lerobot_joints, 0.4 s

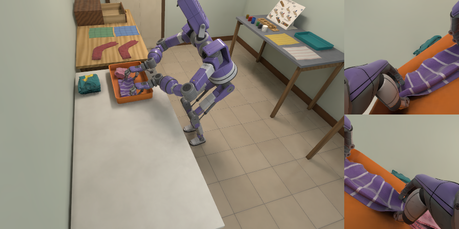R joints 82 39 -71 105 -7 -62 79, 637 -114 33, 52 0 -86, 86 0 52, 31, tips 15 23 124, 21 70 126, 4 70 125, -13 70 121. L joints 95 37 -89 104 -5 -67 91, 635 87 33, 52 0 -86, -86 0 -52, 32, tips 15 -23 124, 21 -70 125, 4 -70 125, -12 -71 122. Torso joints 343. Base. Camera 784 1287 1034, -25 -66 -71, -95 31 5
{"right_j1.pos": 81.6, "right_j2.pos": 39.1, "right_j3.pos": -71.2, "right_j4.pos": 104.7, "right_j5.pos": -7.4, "right_j6.pos": -62.4, "right_j7.pos": 78.7, "right_grip.pos": 33, "right_thumb_x.pos": 15.1, "right_thumb_y.pos": 23.5, "right_thumb_z.pos": 124.5, "right_index_x.pos": 20.6, "right_index_y.pos": 69.9, "right_index_z.pos": 125.7, "right_middle_x.pos": 4.1, "right_middle_y.pos": 70.1, "right_middle_z.pos": 125.2, "right_ring_x.pos": -12.7, "right_ring_y.pos": 70.5, "right_ring_z.pos": 121.1, "left_j1.pos": 94.8, "left_j2.pos": 36.5, "left_j3.pos": -88.6, "left_j4.pos": 103.7, "left_j5.pos": -5.2, "left_j6.pos": -67.5, "left_j7.pos": 90.9, "left_grip.pos": 33, "left_thumb_x.pos": 15.3, "left_thumb_y.pos": -23.2, "left_thumb_z.pos": 123.9, "left_index_x.pos": 20.7, "left_index_y.pos": -70.1, "left_index_z.pos": 125.3, "left_middle_x.pos": 4.1, "left_middle_y.pos": -70.2, "left_middle_z.pos": 125.1, "left_ring_x.pos": -12.2, "left_ring_y.pos": -70.6, "left_ring_z.pos": 121.9, "t1.pos": 343.2, "forward.pos": 0.0, "left.pos": 0.0, "turn_left.pos": 0.0}

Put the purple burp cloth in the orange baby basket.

{"right_j1.pos": 81.3, "right_j2.pos": 39.9, "right_j3.pos": -71.0, "right_j4.pos": 107.1, "right_j5.pos": -5.6, "right_j6.pos": -64.2, "right_j7.pos": 77.9, "right_grip.pos": 33, "right_thumb_x.pos": 15.0, "right_thumb_y.pos": 23.6, "right_thumb_z.pos": 124.5, "right_index_x.pos": 20.6, "right_index_y.pos": 69.8, "right_index_z.pos": 125.7, "right_middle_x.pos": 4.1, "right_middle_y.pos": 70.9, "right_middle_z.pos": 125.2, "right_ring_x.pos": -12.7, "right_ring_y.pos": 70.5, "right_ring_z.pos": 121.1, "left_j1.pos": 94.7, "left_j2.pos": 37.5, "left_j3.pos": -88.3, "left_j4.pos": 106.1, "left_j5.pos": -3.4, "left_j6.pos": -68.9, "left_j7.pos": 90.0, "left_grip.pos": 33, "left_thumb_x.pos": 15.2, "left_thumb_y.pos": -23.2, "left_thumb_z.pos": 123.9, "left_index_x.pos": 20.9, "left_index_y.pos": -70.8, "left_index_z.pos": 125.1, "left_middle_x.pos": 3.9, "left_middle_y.pos": -70.7, "left_middle_z.pos": 124.8, "left_ring_x.pos": -12.2, "left_ring_y.pos": -70.8, "left_ring_z.pos": 121.9, "t1.pos": 343.2, "forward.pos": 0.2, "left.pos": 0.0, "turn_left.pos": 0.0}
